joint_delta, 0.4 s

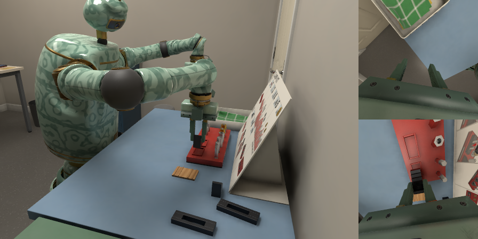R joints 117 52 -99 110 -117 107 -53, 510 -242 86, -1 1 -100, 97 -24 -1, 25. L joints 116 50 -86 107 142 -122 36, 514 236 144, 0 -1 -100, -90 -44 0, 55. Torso joints 186. Base. Camera 467 -986 430, -2 93 -36, 100 3 2

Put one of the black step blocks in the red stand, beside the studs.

R480491501501494482519475 L500501500500500500500500 B500500500
